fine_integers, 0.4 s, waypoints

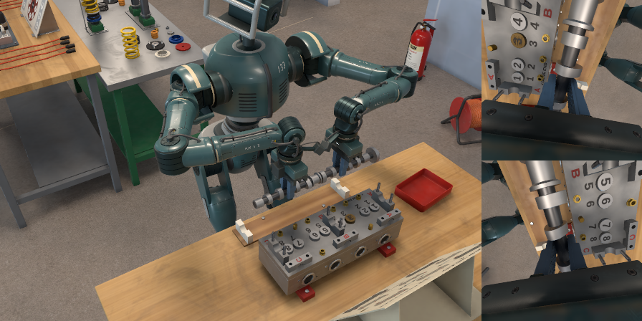R 414 -102 215, 0 0 -100, 100 0 0, 20. L 414 82 215, 0 0 -100, -100 0 0, 20. Base. Camera 1218 -696 1162, -67 37 -64, 50 87 -2
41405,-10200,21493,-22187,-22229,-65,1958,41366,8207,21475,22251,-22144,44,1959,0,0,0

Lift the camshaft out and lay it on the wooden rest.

33930,-10303,18319,-22086,-22260,-42,38,33867,8174,18413,22229,-22114,-12,0,-2,-7,0
